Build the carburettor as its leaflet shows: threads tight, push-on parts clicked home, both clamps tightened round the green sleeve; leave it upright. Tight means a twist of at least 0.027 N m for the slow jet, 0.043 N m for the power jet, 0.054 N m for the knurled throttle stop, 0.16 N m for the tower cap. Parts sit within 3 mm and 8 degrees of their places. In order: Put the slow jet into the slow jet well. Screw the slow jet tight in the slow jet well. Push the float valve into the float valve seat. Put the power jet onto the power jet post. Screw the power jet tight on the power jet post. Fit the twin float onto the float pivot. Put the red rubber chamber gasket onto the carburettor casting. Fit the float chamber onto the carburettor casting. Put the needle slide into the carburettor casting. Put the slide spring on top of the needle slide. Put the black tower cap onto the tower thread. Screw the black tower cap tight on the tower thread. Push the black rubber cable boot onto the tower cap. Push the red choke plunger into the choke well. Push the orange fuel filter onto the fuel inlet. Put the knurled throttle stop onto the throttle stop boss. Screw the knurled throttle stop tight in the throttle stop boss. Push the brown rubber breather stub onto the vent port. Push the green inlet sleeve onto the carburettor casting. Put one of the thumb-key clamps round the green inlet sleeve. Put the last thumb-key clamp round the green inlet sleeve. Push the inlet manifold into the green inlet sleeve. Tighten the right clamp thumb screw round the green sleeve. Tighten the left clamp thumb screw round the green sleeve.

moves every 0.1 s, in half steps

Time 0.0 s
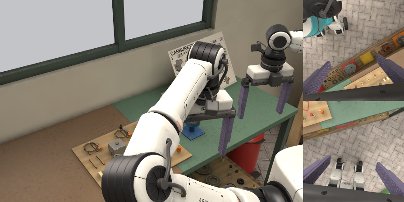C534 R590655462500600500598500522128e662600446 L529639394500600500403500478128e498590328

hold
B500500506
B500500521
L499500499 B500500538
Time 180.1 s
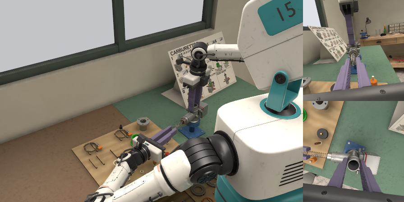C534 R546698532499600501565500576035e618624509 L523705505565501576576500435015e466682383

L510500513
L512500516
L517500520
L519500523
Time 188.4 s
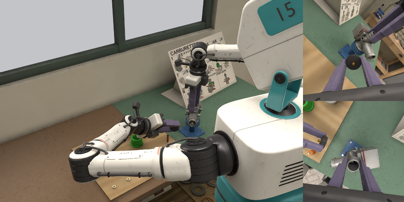C534 R546698532500600500550500587034e618624509 L526709513567542561566428478041e457659406

L547492463540468498500
L545492466539466506500
L543490473539466512500e504518490
L540490481536466515500e514538514
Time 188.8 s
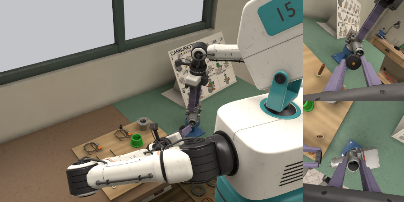C534 R546698532500600500550500587034e618624509 L536707506546524586576439476041e457663397

L534494489535464516500e525560532
L528492503536464518500
L522490517535468516500
L514494526525476512500
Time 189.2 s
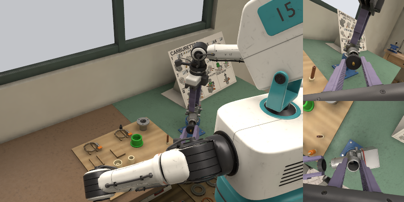C534 R546698532500600500550500587034e618624509 L542706507521504598587455483041e464678405

L506496530515486507500
L502498520506494503500
hold
L500498500500500500500
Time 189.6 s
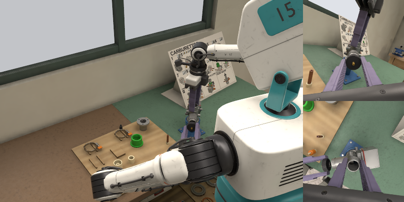C534 R546698532500600500550500587034e618624509 L543705510517500599589457485041e468683409

hold
hold
L500500503
L501500504501500499500
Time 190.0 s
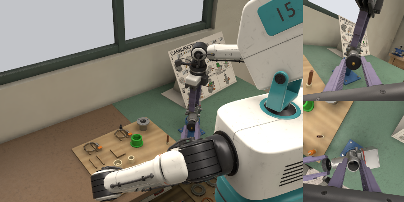C534 R546698532500600500550500587034e618624509 L543705511517500599589457485041e468683409

L503498509
L503500511
L503500511
L501500510
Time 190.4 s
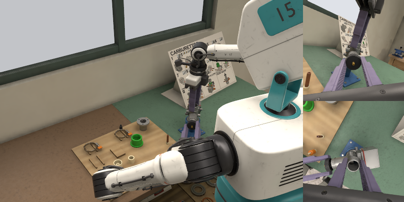C534 R546698532500600500550500587034e618624509 L543705513517499599589457484041e469684411

L501500510
L503500511
L503500511
L503500511
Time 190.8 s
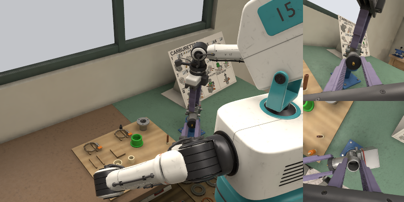C534 R546698532500600500550500587034e618624509 L543705515517499599589457484041e470684412

L501500510
L503498509
R500500500500500500500 L500500500
hold
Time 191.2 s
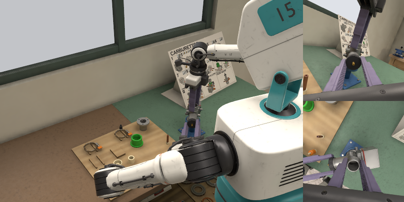C534 R546698532499600500550500587034e618624509 L544705516517500599589457485041e470684413

hold
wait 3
R501500499 L501498501
R500498497 L501498501501500504500
L501498501504500524500
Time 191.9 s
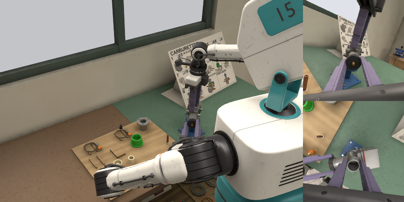C534 R546698532499600500550500587034e618624509 L544705516517500599591460485041e470684413

R500498497 L500498503509500547500
L500498503514500572500
L500498503517500592500e494478525
R500498497499500499500 L500498503518500599500
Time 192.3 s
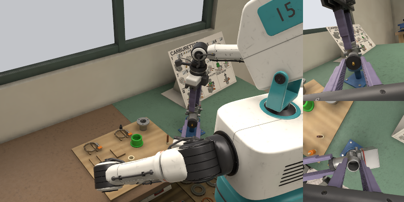C534 R546698532499600500550500587034e618624509 L544705516517499599597518483041e469681416

L500498503519500601500
L500498503519500601500
L500498503519500601500e498474530
L500498503519500601500
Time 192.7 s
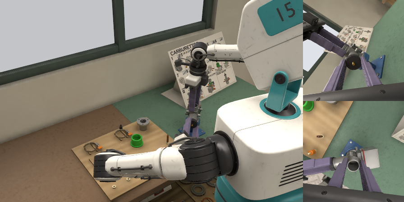C534 R546698532500600500550500587034e618624509 L543705516517499598557582491041e469676421

L500496503519498601500
L500496503519498601500e504476530
L500496503519500598500
L500496503515500582500
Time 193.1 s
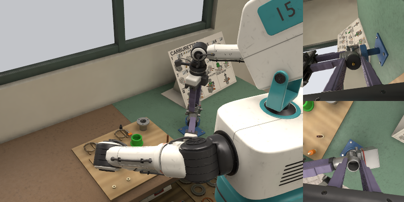C534 R546698532500600500550500587034e618624509 L543705516518500598487599502041e469671427

L500496503512498561510
L500496503508498534508
hold
hold
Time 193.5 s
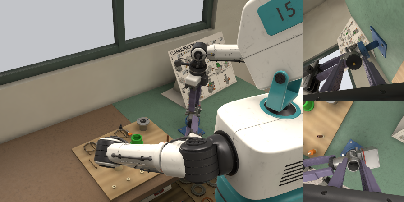C534 R546698532500600500550500587034e618624509 L543705516517500599466594506051e469669429

L500500500500500497500
L500500500496500476500
L500500500492500452500e497508491
L501500499489500428500
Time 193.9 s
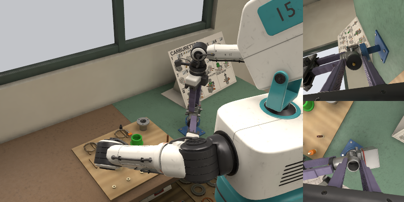C534 R546698532500600500550500587034e617624509 L544705516517499599485599503049e469670428

L501500499483502408500
L499500499482502401500
L499500499482500401500e499520476
L501500499484500399500
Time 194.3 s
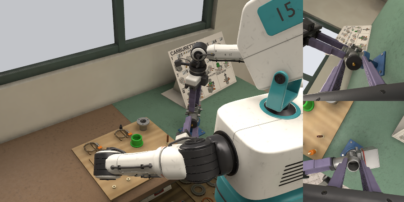C534 R546698532500600500550500587034e618624509 L544705516517500599562577490049e469675422

L501500499484500399500
L500500500482500401500
L500498500484500399500e502518479
L500500500484500399500
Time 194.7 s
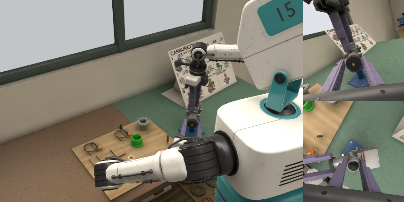C534 R546698532500600500550500587034e617624509 L544705516517499599598510483049e469681417

L500500500484502399500
L499500499484502399500
L500500497481500399500e505518479
L501500499481500399500
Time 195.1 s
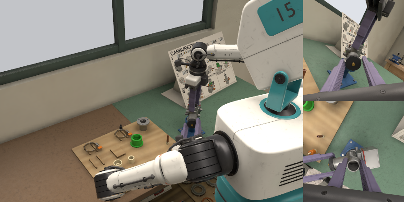C534 R546698532500600500550500587034e618624509 L544705516517500599576436487049e470685411

L500498500484500399500
L499500499484500399500e510518479
L500500500482500401500
L500500500482500401500
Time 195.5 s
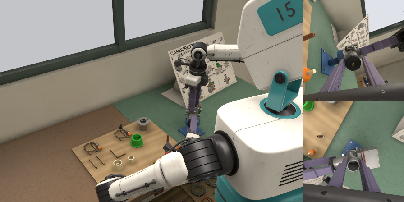C534 R546698532500600500550500587034e618624509 L544705516517500599510401498049e472689407

L501500499484500399500
L501498499484500399500e513520479
L500500500484500402500
L500500500485500418500
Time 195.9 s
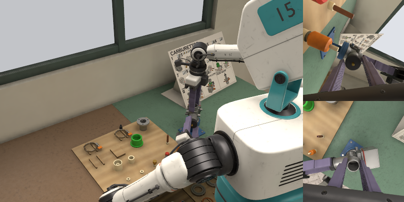C534 R546698532500600500550500587034e618624509 L544705516517499599440421510049e476694401

L500500500488502439500
L501498499495502469500
L499500499499500490500
L500500500
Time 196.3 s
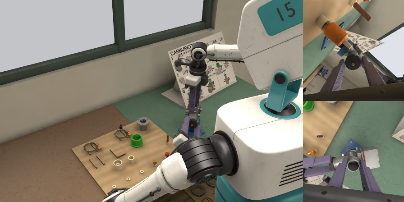C534 R546698532500600500550500587034e618624509 L543705516517499598424436513049e477696399

L500500500500500500460
L501500499501500501460
L501500499500500503460
L500500500
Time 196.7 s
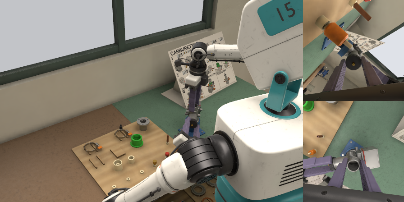C534 R546698532500600500550500587034e618624509 L544705516517500598425435513042e477696399

L500498500500500500490
L500498500500500500490
R501498499 L500498500501500504490
L500498500505500523500
L500498500509500547500e490486515
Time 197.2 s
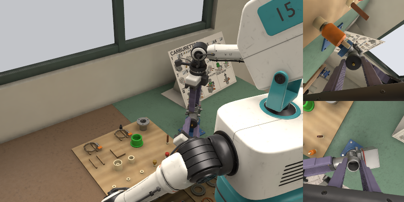C534 R546698532500600500550500587034e618624509 L544705516517500598430430512042e477696399

L500498500514498572500
L500498500517498592500
L500498500518500599500e484478527
L499498501519500601500
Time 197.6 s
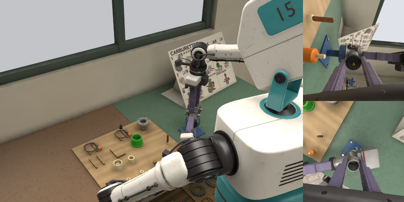C534 R546698532499600500549500587034e618624509 L544705516517500599487401502042e474691404

L499498501519500601500
L499498501519500601500e491480525
L500498500519498601500
L500498500521498599500
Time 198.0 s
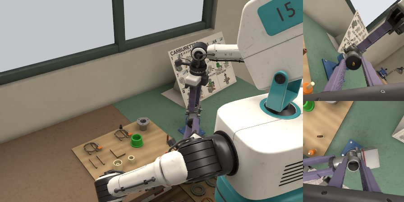C534 R546698532500600500550500587034e618624509 L544705516517500599560421490042e471687410

L500498500519500601500e491478525
L500496500519500601500
L500496500519500601500
L500498500519500601500
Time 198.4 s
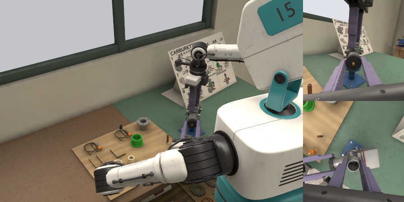C534 R546698532500600500550501587034e618624509 L544705516517500599596477484042e470682415

L500498500519500601500e495476527
L501498501519500601500
L501498501519500601500
L500498500519500601500
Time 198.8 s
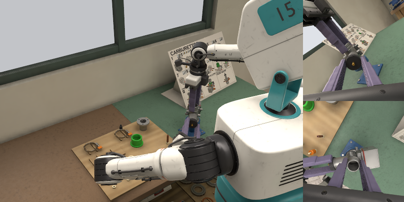C534 R546698532500600500550500587034e618624509 L544705516517500599578561487042e469678420

L500496500519500601500e499476528
L500496500518500599500
L501496501518500599500
L501498501519500598500
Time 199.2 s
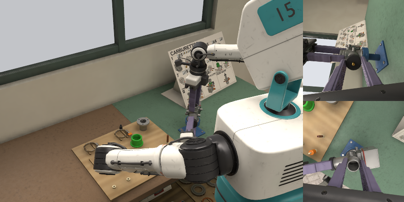C534 R546698532500600500550500587034e618624509 L544705516517500599513599497042e469672426

L500498500517500581500e505480526
L500498500513500560510
L500498500508500534507
hold
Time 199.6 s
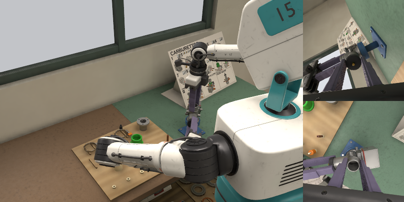C534 R546698532500600500550500587034e618624509 L544705516517500599467594506042e469669430

hold
hold
hold
hold
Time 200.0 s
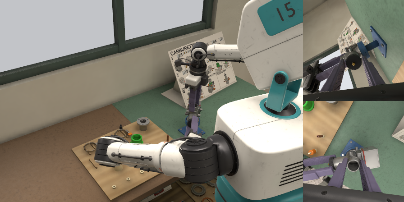C534 R546698532500600500550500587034e618624509 L543705516517499599466594507049e469669430

hold
hold
L501500499
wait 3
L501500499495500477500
L501500499491500450500
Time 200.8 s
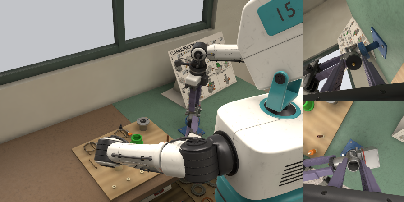C534 R546698532500600500550500587034e618624509 L544705516517499599469595506049e469670429

L500500500487500426500
L499498501483500408500e498520477
L500500500482500401500
L500500497484500399500
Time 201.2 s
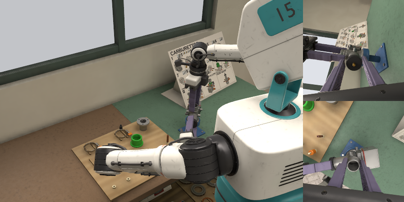C534 R546698532500600500550500587034e618624509 L544705516517500599538592494049e469674424

L499500499484500399500e501522475
L500498500484502399500
L500498500484502399500
L499500499482500401500e503520477
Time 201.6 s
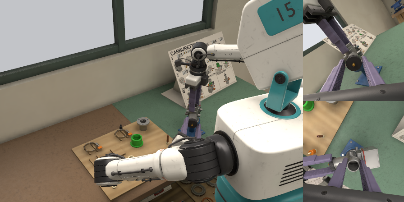C534 R546698532500600500550500587034e618624509 L544705516517499599587547485049e469679418

L501500499482500401500
L503500500484500399500
L500500500484500399500e506520477
L499500499484500399500
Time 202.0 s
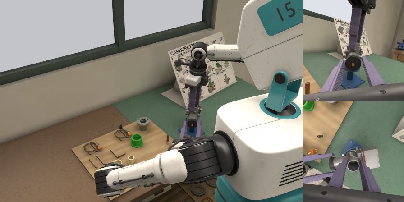C534 R546698532500600500550500587034e618624509 L544705516517499599591462484049e470684413

L500500500482500398500
L500500500481500399500
L501498499482502401500e506516480
L500500497484500399500
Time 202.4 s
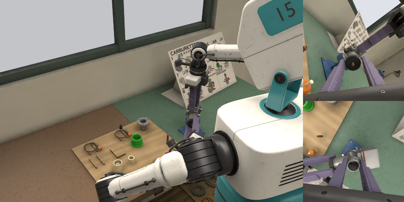C534 R546698532500600500550500587034e618624509 L544705516517500599538408493049e472688408

L500500500484500399500
L500500500484500399500e512518478
L500500500482500401500
L501498499482500403500
